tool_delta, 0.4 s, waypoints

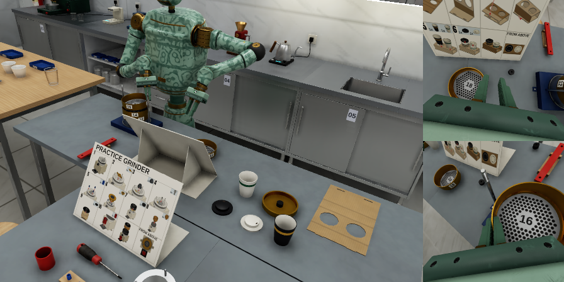R -312 768 1684, 18 79 -58, -97 5 -24, 4. L -72 733 1461, -37 82 -44, -77 0 64, 22. Base. Camera 939, 3 52 85, 100 -5 0

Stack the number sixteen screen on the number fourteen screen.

R501500500500500500496 L478492510502500497500 B500500500
